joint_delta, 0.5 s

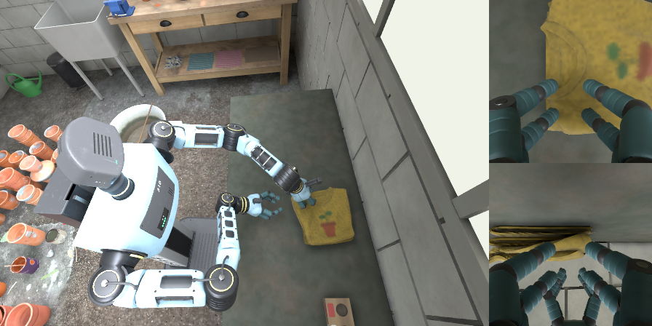R joints 80 2 -115 102 12 -82 21, 486 100 873, 86 19 -48, -21 98 1, 30, tips 18 -23 131, 19 23 131, -19 23 131, -19 -23 131. L joints 60 23 -57 86 37 -93 148, 609 130 908, 42 9 -90, 21 -98 0, 25, tips 18 21 131, 19 -21 131, -19 -21 131, -19 21 131. Torso joints 670. Base. Camera 486 -233 1805, -14 49 -86, 99 8 -11

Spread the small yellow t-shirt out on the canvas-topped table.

R497495495495492496502501t500500500i500500500m500499500r500501500 L496500500501499501501501t500501500i500500500m500500500r500500500 B500500500
